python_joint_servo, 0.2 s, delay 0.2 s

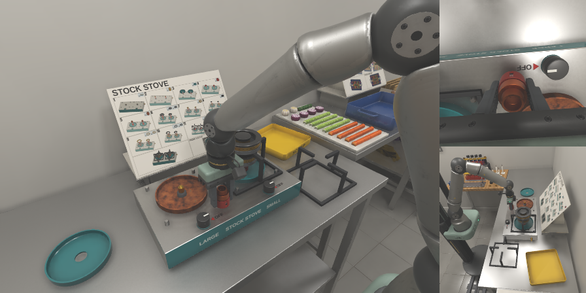R joints -25 20 -6 111 3 50 17, 476 157 112, 0 0 -100, 0 100 0, 41. Torso joints 495. Camera 63 417 569, 73 -46 -51, -54 -84 -2
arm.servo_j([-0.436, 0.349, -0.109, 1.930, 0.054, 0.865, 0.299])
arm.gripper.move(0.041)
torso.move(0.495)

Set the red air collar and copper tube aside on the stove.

arm.servo_j([-0.430, 0.362, -0.107, 1.977, 0.056, 0.808, 0.292])
arm.gripper.move(0.031)
